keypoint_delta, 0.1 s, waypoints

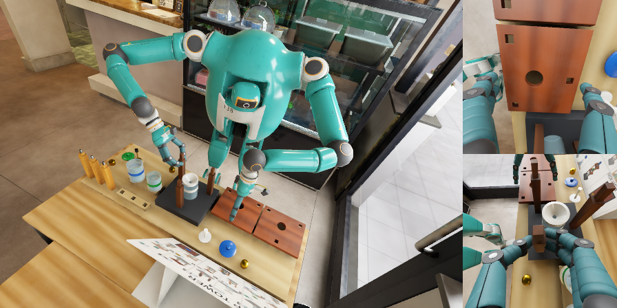R -104 596 590, 62 73 -31, -43 -1 -90, 14, tips 0 -17 145, 12 14 146, -12 14 146. L 140 681 483, 0 100 1, -43 1 -90, 126, tips 0 75 145, 12 -74 146, -12 -74 146. Base. Camera 751, 10 67 74, 99 -15 0

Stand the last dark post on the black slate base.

R500510501493502488505502512t500526487i500481491m500478490 L500500501498498498501501497t500501500i500500500m500500500 B501501500
